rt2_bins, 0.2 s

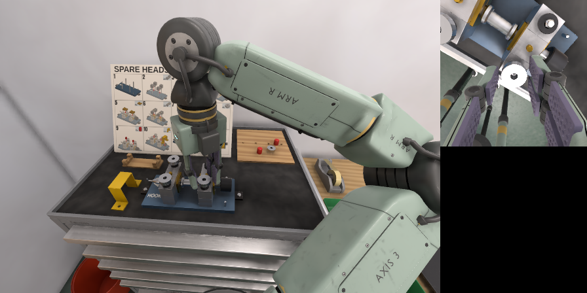R 494 59 1070, 0 0 -100, 56 -83 0, 35. Base. Camera 242 6 1348, 79 5 -61, 7 -100 0

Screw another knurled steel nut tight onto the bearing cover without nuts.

0 128 128 128 128 128 212 180 128 128 128
